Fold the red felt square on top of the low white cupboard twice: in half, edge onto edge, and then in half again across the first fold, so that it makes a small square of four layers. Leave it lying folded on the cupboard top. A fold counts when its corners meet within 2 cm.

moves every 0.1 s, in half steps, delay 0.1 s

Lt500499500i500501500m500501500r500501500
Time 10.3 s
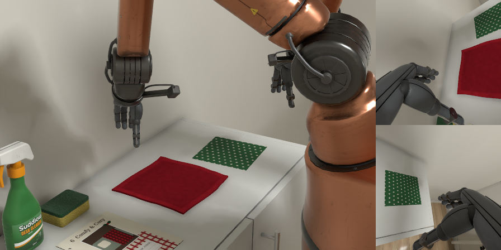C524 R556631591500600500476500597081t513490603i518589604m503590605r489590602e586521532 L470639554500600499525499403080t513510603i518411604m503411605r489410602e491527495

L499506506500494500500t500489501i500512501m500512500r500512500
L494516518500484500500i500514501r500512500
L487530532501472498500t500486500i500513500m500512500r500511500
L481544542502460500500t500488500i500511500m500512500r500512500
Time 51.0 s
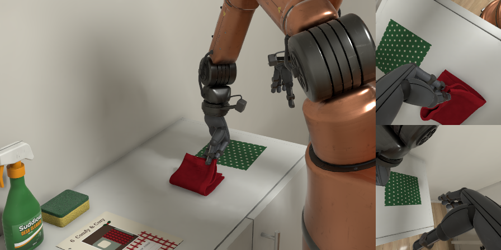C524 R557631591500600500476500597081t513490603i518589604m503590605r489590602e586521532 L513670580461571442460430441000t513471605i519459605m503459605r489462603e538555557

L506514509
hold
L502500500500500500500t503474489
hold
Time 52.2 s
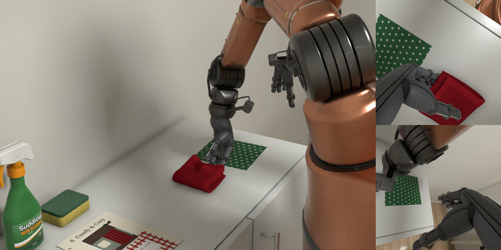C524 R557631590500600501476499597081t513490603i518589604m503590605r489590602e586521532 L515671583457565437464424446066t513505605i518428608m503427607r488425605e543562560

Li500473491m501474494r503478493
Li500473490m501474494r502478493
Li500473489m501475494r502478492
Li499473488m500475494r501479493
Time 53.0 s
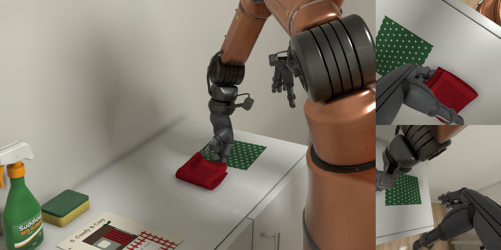C524 R557631590500600501476499597081t513490603i518589604m503590605r489590602e586521532 L514670583457566439464425444080t512511603i518414605m504413604r491411602e543559559

Li500476486m500477494r499482492
Li500476486m499477494
Lr499484493
Li500477486m499477493
L504530501i500478486m499476493r499485494
hold
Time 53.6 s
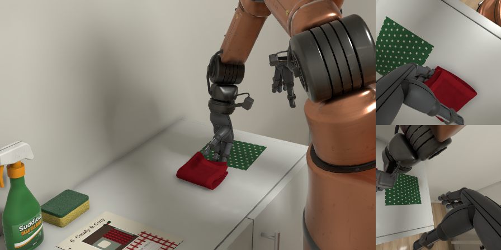C524 R557631590500600501476499597081t513490603i518589604m503590605r489590602e586521532 L514669583457567439464426444080t512511603i517411604m504412605r490409601e543559559

L497504505500500500500t500499500i501480487m499478493r498487494
Li501480488r498487494
Li501488492m499483494r499493496
Li501495496m499488496r499499500
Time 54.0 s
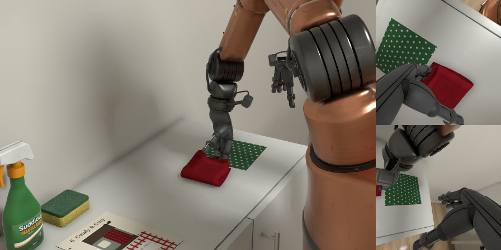C524 R557631591500600501476499597081t513490603i518589604m503590605r489590602e586521532 L514668584458569441463427442080t513510603i517399599m504403604r489400598e542557559

L501514498494500501500i501497498m499489497r499501501
R499502502 L500512498i502499499m499491497r500503502
L499510496i502501500m499492498r500505502
L499508494i502502501m499493498r500506502
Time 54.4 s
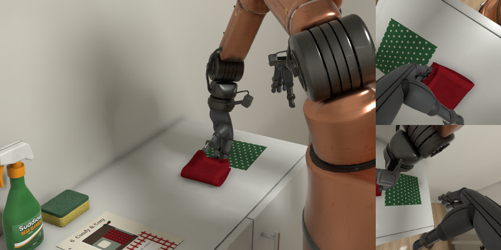C524 R557631591500600501476499597081t513490603i518589604m503590605r489590602e586521532 L514668585458568440463427442080t512510603i517401599m504404604r489402599e542557559

L499506494i501503501m499494498r500506502
L499504494i501504502m499496499r500505501
L499502494i500503501m499497499r500504501
L499500496i500503501m499499500
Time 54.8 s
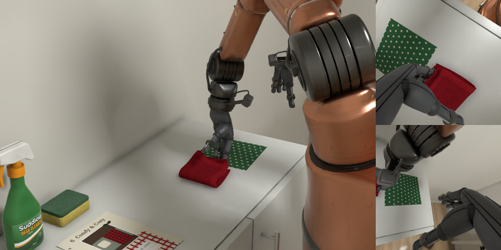C524 R557631591500600500476500597081t513490603i518589604m503590605r489590602e586521532 L515668584458568440463427443080t512510603i518407603m503404604r489408601e542557559

Lm500501500
Li500501500m500502500r501501500
Lm500503501
Lm501503501
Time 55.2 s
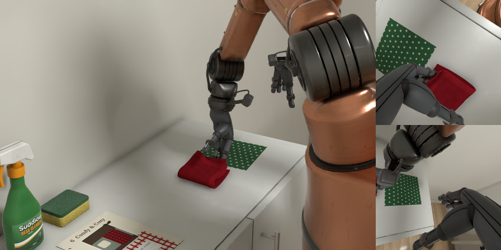C524 R557631591500600500476500597081t513490603i518589604m503590605r489590602e586521532 L514668584458567439464426444080t512510603i518413605m502406604r489411602e543557559

L500500498m501503501
Li500497499m501503500
Lm500503500
hold
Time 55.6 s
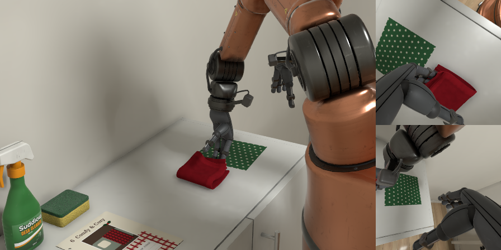C524 R557631591500600500476500597081t513490603i518589604m503590605r489590602e586521532 L514668584458567439464426444080t512510603i518414605m503410605r490411602e543557559

hold
L500494500498500499500
L500486500497500497500
L501484504
L503486505
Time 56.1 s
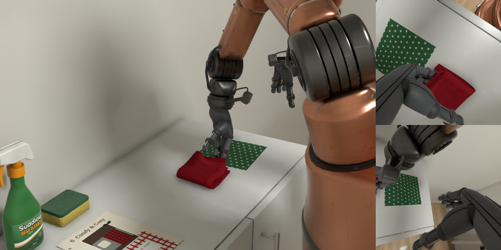C524 R557631591500600500476500597081t513490603i518589604m503590605r489590602e586521532 L514666584458567438463425445080t512510603i518413605m503411605r490411602e542556559

L509490510
L513492518
L515496521
L516494523
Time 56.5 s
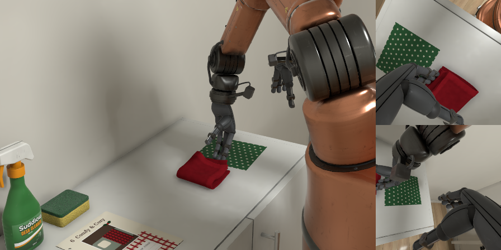C524 R557631591500600500476500597081t513490603i518589604m503590605r489590602e586521532 L516664587458567438463425445080t512510603i518413605m503411605r490411602e543556559

L513480519505498497500
L509464512511496493500
L500450498514490490500
L492444485516484490500
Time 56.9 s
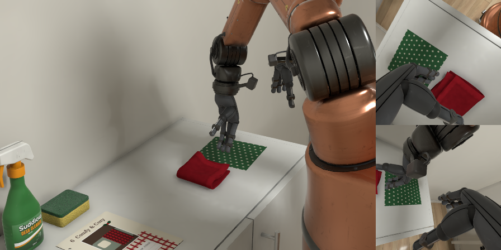C524 R557631591500600500476500597081t513490603i518589604m503590605r489590602e586521532 L519659590462571441462430440080t512510603i518413605m503411605r490411602e543553558

L483446471518480489500
L478450462518478489500
L472456453518476491500
L468462446517474492500
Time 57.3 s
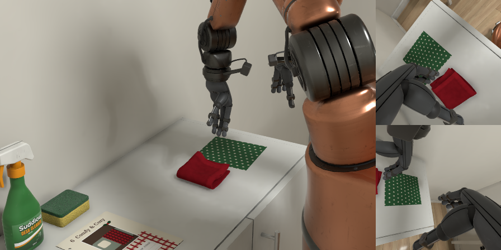C524 R557631591500600500476500597081t513490603i518589604m503590605r489590602e586521532 L515648584476581447467442426080t512510603i518413605m503411605r490411602e535537550

L463466439517472494500
L457470434517472496500
L454476429516472496500
L453480427512472497500
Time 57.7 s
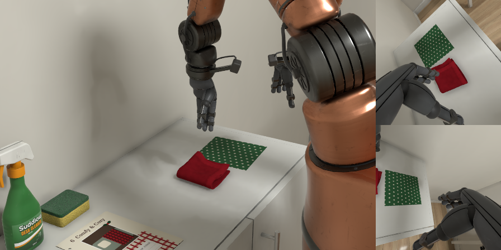C524 R557631591500600500476500597081t513490603i518589604m503590605r489590602e586521532 L508642570490589455482453413080t512510603i518413605m503411605r490411602e524525537

L457484434510476498500
L464488445508480500500
L473494457506484501500
L480496470504488499500
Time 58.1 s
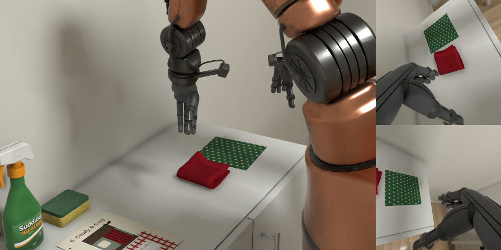C524 R557631591500600500476500597081t513490603i518589604m503590605r489590602e586521532 L500639557498592460497460408080t512510603i518413605m503411605r490411602e514519522

L490498484
hold
hold
hold
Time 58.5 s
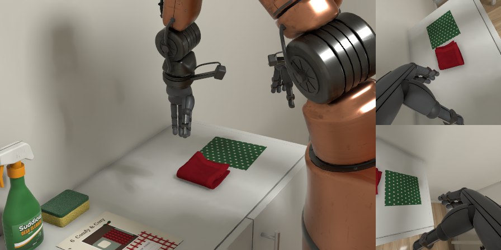C524 R557631591500600500476500597081t513490603i518589604m503590605r489590602e586521532 L498639554500592461500461408080t512510603i518413605m503411605r490411602e511518518

L510506514500506500500t500483501i500511500m500513500r500512500
L519514528502512500500
L529522542504516499500t500485501i500510500m500512500r500512500
L535528551508520500500t500487500i500510499m500512500r500512500
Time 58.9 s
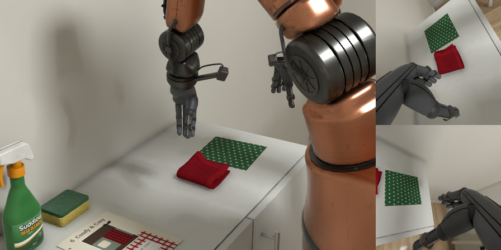C524 R557631591500600500476500597081t513490603i518589604m503590605r489590602e586521532 L501641558498593462495462408060t512496604i518424605m503423605r490422602e511520520

L541534560510524500500t500493500i500512500m500512500r500512500
L544540563510524498500t500497500i500506500m500503500r500505500
L544546563512524497500t501493499i500501500m501500500r500504500
L542550562516524496500t500497500i500502500m500503500r500503500
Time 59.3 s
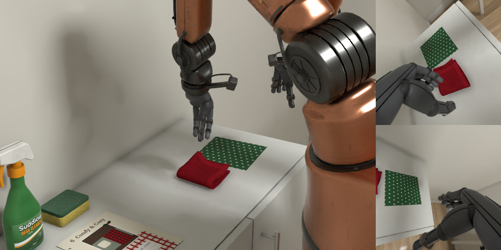C524 R557631591500600500476500597081t513490603i518589604m503590605r489590602e586521532 L509649572493595469478468408042t512488604i518434605m503432605r490433602e509528528

L539554560517522494500t500495500i500505500m500503500
L536558555515518494500t500501500i500503500m500504500
L529558542513514495500t500494499i500504499
L522552532509508496500t500502500i500499500
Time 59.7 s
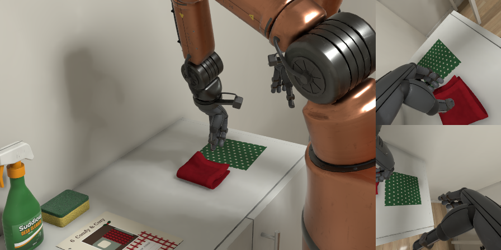C524 R557631591500600500476500597081t513490603i518589604m503590605r489590602e586521532 L517662585492598481463479409034t513483604i518437605m503436605r490436602e504543534

L513542521505504497500i500499500
L509532512504502499500
L505516503
L502504501502500500500
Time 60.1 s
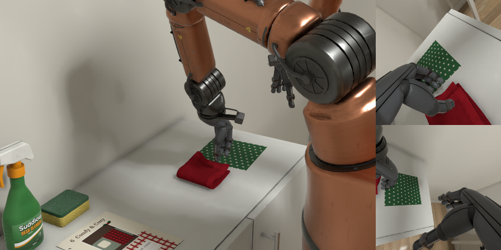C524 R557631591500600500476500597081t513490603i518589604m503590605r489590602e586521532 L520670589493599485460483410035t513485604i518437605m504436605r490436602e501554537

hold
hold
hold
L500504498
L500508498
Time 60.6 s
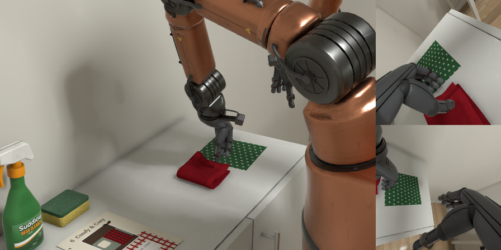C524 R557631591500600500476500597081t513490603i518589604m503590605r489590602e586521532 L520670589493599486460484410036t513485604i518437605m504436605r490436602e500555536

L498510499
L498510500
L500512500
L500512498
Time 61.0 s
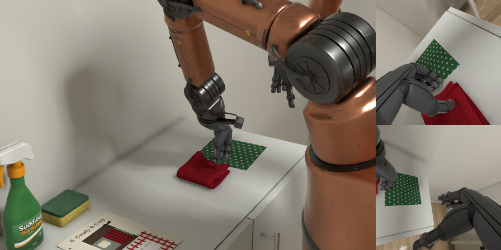C524 R557631591500600500476500597081t513490603i518589604m503590605r489590602e586521532 L519672589493599486460484410036t513485604i518437605m504436605r490436602e500557537

L500510498
L500506500
L500504500
hold
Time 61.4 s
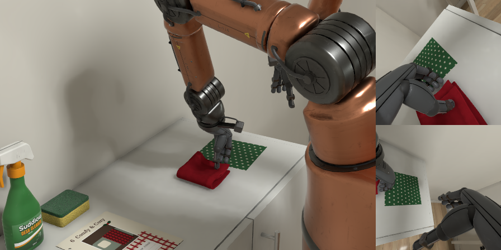C524 R557631591500600500476500597081t513490603i518589604m503590605r489590602e586521532 L519675589493599486460484410036t513485604i518437605m504436605r490436602e499559537

hold
hold
L502504500t500495500i500505500m500505500r500505500
L502506501
L500504500m500505500r500505500
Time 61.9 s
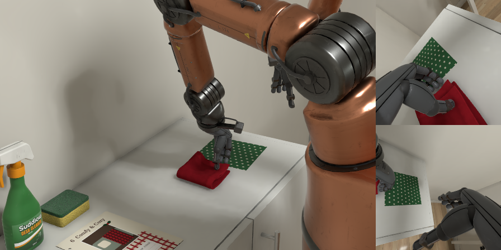C524 R557631591500600500476500597081t513490603i518589604m503590605r489590602e586521532 L519675589493599486460484410034t513484604i518438605m504438605r490437602e499560537

L497500497t500496500i500505500m500505500r499505500
L496498493t500496500m500505500r499505500
L496498493t500496500i500505500m500505500r500505500
L498500492t500496500i500505500m500505500r500505500
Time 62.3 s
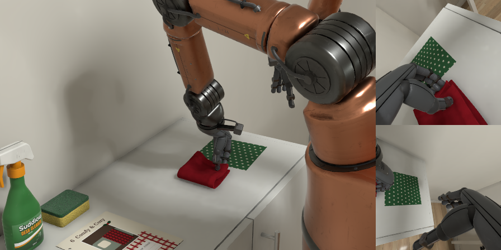C524 R557631591500600500476500597081t513490603i518589604m503590605r489590602e586521532 L519676588493599486460484410022t513479604i518444605m504444605r489444602e499560537

L498500492t500496500i500505500m500505500r500505500
L496498493t500496500i500505500m500505500r500505500
L497498495t500496500i500505500m500505500r500505500
L497498495t500495500i500505500m500505500r500505500
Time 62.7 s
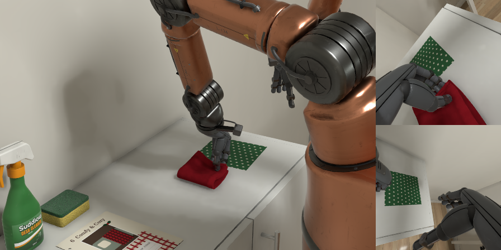C524 R557631591500600500476500597081t513490603i518589604m503590605r489590602e586521532 L518676587493599485460484410012t513475604i518449605m504450605r489450602e498560535

Lt500495500i500506500m500505500r500505500
L499500496t500494500i500506500m500506500r500505500
L500500498t500493499i500507499m500506499r500506500
Lt500491499i500508498m500507499r500506500
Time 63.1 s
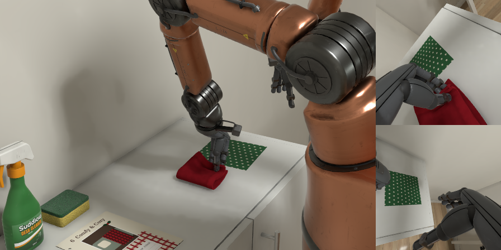C524 R557631591500600500476500597081t513490603i518589604m503590605r489590602e586521532 L518676586493599486460484410006t513473605i518454606m504455606r489456602e497560535

Lt500491497i499505498m500503498
Lt501482494i498510496m500506497
Lt502474490i498514494m501508496
Lt503472489i498516493m501509496
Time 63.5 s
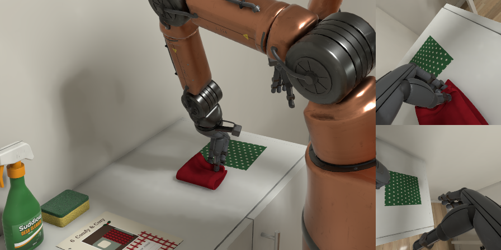C524 R557631591500600500476500597081t513490603i518589604m503590605r489590602e586521532 L518676586493599485460484410003t512472606i518456606m503457606r489461603e497560535

hold
hold
hold
L504492501495504503500
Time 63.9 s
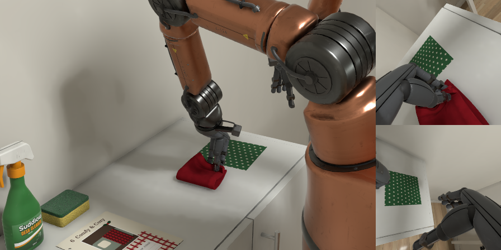C524 R557631591500600500476500597081t513490603i518589604m503590605r489590602e586521532 L518676586493599485460484410002t513471606i518457606m504457606r489461603e497560535

L505482503489506505500
L505474505482510509500
L505474503478512512500
L505476503480510511500
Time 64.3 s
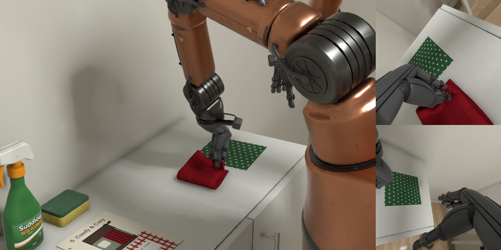C524 R557631591500600500476500597081t513490603i518589604m503590605r489590602e586521532 L518673586489597478457476413001t513471606i519457606m504458606r489462603e504554540

L502482501484508510500
L500490500489506507500e542486521
hold
hold
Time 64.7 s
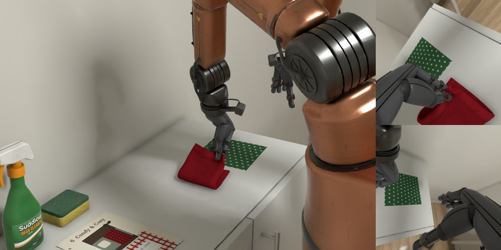C524 R557631591500600500476500597081t513490603i518589604m503590605r489590602e586521532 L518668586481593468454463420001t513472606i519457606m504458606r489462603e516549547

hold
L501502504507500496500
L501504506515500492500
L499506504520500489500
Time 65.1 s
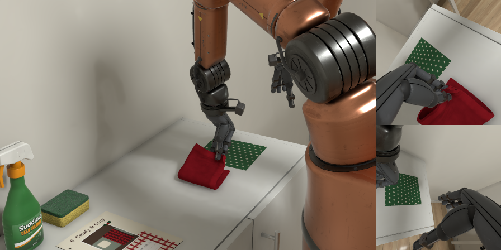C524 R557631591500600500476500597081t513490603i518589604m503590605r489590602e586521532 L519669587482593469453464419001t513472606i519457606m504458606r489462603e515549546

L499508504523500486500
L497510505525500484500
L497512503525500484500
L496514499521500487500
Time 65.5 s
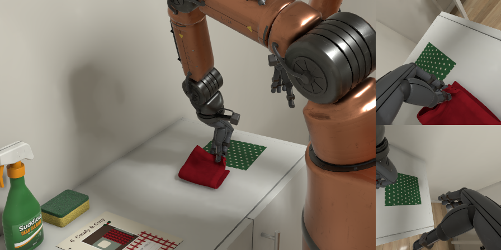C524 R557631591500600500476500597081t513490603i518589604m503590605r489590602e586521532 L519671589491598485450483415001t513471606i519457606m504458606r489462603e500556536

L495512497517498492500
L498506499509498496500
L500500500503500497500
hold
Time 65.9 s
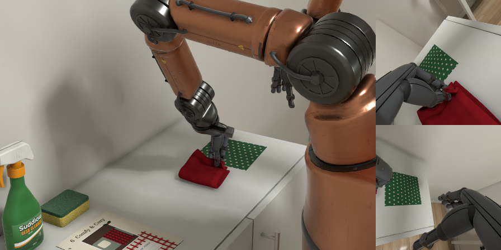C524 R557631591500600500476500597081t513490603i518589604m503590605r489590602e586521532 L518673589498600497450496413001t513471606i519457606m504458607r489462603e490565527

hold
L501486496498500500500
L498470492495500503500
L494458483
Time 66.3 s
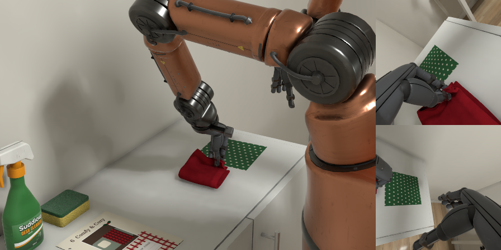C524 R557631591500600500476500597081t513490603i518589604m503590605r489590602e586521532 L518672588498600497450496413001t513471606i519456606m504458607r489462603e490564526

L487452472
L476454461502500500500
L467460448505500497500
L461478440509500494500
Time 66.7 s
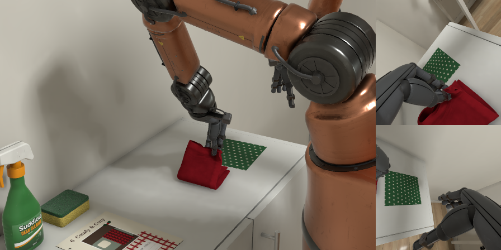C524 R557631591500600500476500597081t513490603i518589604m503590605r489590602e586521532 L515663583497600496450495413001t513471606i519457606m504458607r489462603e489554521

L457496434514500490500
L459512434518500487500
L460522436520500489500
L461536442520500489500
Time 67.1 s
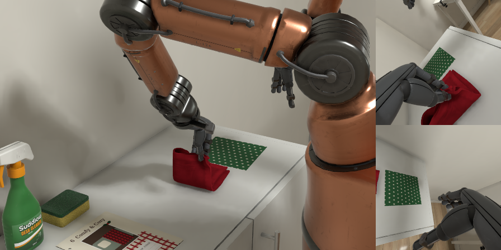C524 R557631591500600500476500597081t513490603i518589604m503590605r489590602e586521532 L508661569503600505450506413001t514470606i519456606m504457607r489462603e478559498

L467546448518500489500
L474548459514500490500
L480542470511500493500
L487532479507500496500
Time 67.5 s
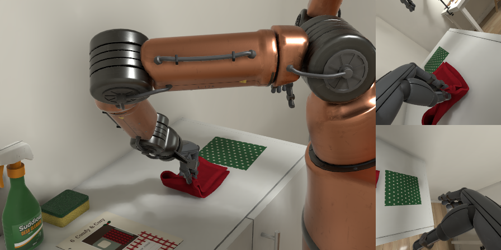C524 R557631591500600500476500597081t513490603i518589604m503590605r489590602e586521532 L501670559511598518451521415001t514470606i519456606m504457607r489462603e475578475

L490524486505500497500
L494514493
hold
L502500500
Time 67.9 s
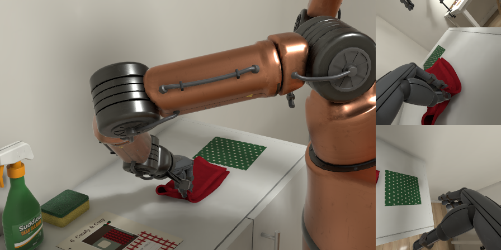C524 R557631591500600500476500597081t513490603i518589604m503590605r489590602e586521532 L499676555513597523452526416001t514470605i519456606m504457607r489462603e477587469

hold
hold
hold
L500498500t501478491i497514495m500507496r500498500
L498496499t500492496i499501498m500496498r500493500
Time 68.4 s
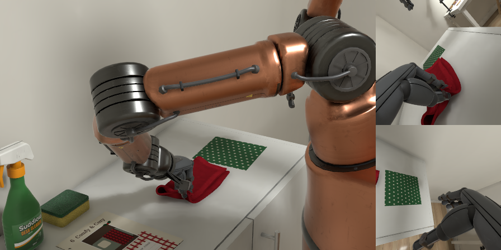C524 R557631591500600500476500597081t513490603i518589604m503590605r489590602e586521532 L499676555513597522452526416001t513470605i519456606m504457607r489462603e477587469

L497496495t500508499i500487501m500485499r499482500
L496494493t501514499i502486499m501481499r500479500
L493492489t501516500i501483498m501483499r500484500
L491490488t500510500i501490499m500492500r501491500
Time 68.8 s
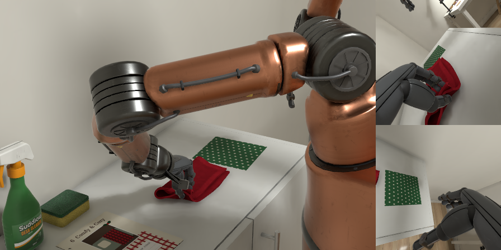C524 R557631591500600500476500597081t513490603i518589604m503590605r489590602e586521532 L499675554513597522451526417023t513478604i517444606m503442605r489443603e477586468

L490490484t500503500i500495500m500498500
L489486482e499478488
L490472486495500503500i500501500e496454499
L497460495489500507500e492434518
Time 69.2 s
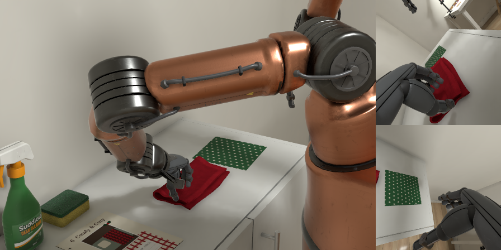C524 R557631591500600500476500597081t513490603i518589604m503590605r489590602e586521532 L496672551513597522452525416035t513484604i517437605m504437605r490437603e477583465

L513458519487500507500
L530464546487502507500
L541476566487502507500
L548490577487502507500
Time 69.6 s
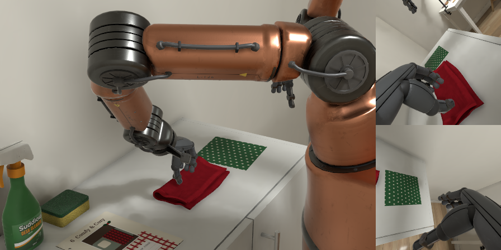C524 R557631591500600500476500597081t513490603i518589604m503590605r489590602e586521532 L499664556508599513450515415034t513484604i518437605m504437605r490437603e476569475

L550502580487504507500
L550510580489504507500
L550516578491502506500
L549522574491502506500
